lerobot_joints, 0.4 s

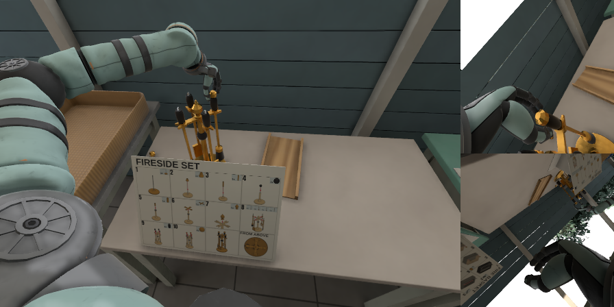R joints -19 65 9 113 -20 13 -14, 460 -438 318, 97 -26 -2, 26 96 -5, 16, tips 13 25 105, 20 54 105, 6 53 105. L joints 66 83 -59 91 91 -67 56, 566 417 335, -1 0 -100, -99 -14 1, 34, tips 12 -15 104, 20 -62 106, 5 -62 105. Torso joints 290. Base. Head 32 44. Camera 101 44 701, 56 38 -73, 53 -85 -4
{"right_j1.pos": -18.6, "right_j2.pos": 64.8, "right_j3.pos": 9.4, "right_j4.pos": 112.6, "right_j5.pos": -20.4, "right_j6.pos": 12.7, "right_j7.pos": -14.3, "right_grip.pos": 20, "right_thumb_x.pos": 12.8, "right_thumb_y.pos": 25.2, "right_thumb_z.pos": 104.6, "right_index_x.pos": 19.8, "right_index_y.pos": 54.0, "right_index_z.pos": 105.4, "right_middle_x.pos": 5.7, "right_middle_y.pos": 53.4, "right_middle_z.pos": 105.2, "left_j1.pos": 65.7, "left_j2.pos": 82.6, "left_j3.pos": -59.2, "left_j4.pos": 90.6, "left_j5.pos": 91.2, "left_j6.pos": -67.3, "left_j7.pos": 56.2, "left_grip.pos": 42, "left_thumb_x.pos": 12.1, "left_thumb_y.pos": -15.4, "left_thumb_z.pos": 104.5, "left_index_x.pos": 19.8, "left_index_y.pos": -62.4, "left_index_z.pos": 105.7, "left_middle_x.pos": 5.3, "left_middle_y.pos": -62.0, "left_middle_z.pos": 104.8, "t1.pos": 290.0, "forward.pos": 0.0, "left.pos": 0.0, "turn_left.pos": 0.0, "pan.pos": 32.0, "tilt.pos": 43.5}

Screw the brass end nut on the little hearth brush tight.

{"right_j1.pos": -18.6, "right_j2.pos": 64.9, "right_j3.pos": 9.4, "right_j4.pos": 112.6, "right_j5.pos": -20.4, "right_j6.pos": 12.7, "right_j7.pos": -14.3, "right_grip.pos": 20, "right_thumb_x.pos": 12.5, "right_thumb_y.pos": 25.2, "right_thumb_z.pos": 104.8, "right_index_x.pos": 19.8, "right_index_y.pos": 54.0, "right_index_z.pos": 105.4, "right_middle_x.pos": 5.6, "right_middle_y.pos": 53.7, "right_middle_z.pos": 105.2, "left_j1.pos": 75.0, "left_j2.pos": 74.6, "left_j3.pos": -67.2, "left_j4.pos": 89.8, "left_j5.pos": 88.2, "left_j6.pos": -99.7, "left_j7.pos": 115.3, "left_grip.pos": 25, "left_thumb_x.pos": 12.9, "left_thumb_y.pos": -22.6, "left_thumb_z.pos": 104.5, "left_index_x.pos": 19.8, "left_index_y.pos": -52.7, "left_index_z.pos": 105.8, "left_middle_x.pos": 5.3, "left_middle_y.pos": -54.9, "left_middle_z.pos": 105.4, "t1.pos": 289.9, "forward.pos": -0.1, "left.pos": 0.0, "turn_left.pos": 0.0, "pan.pos": 31.9, "tilt.pos": 43.5}
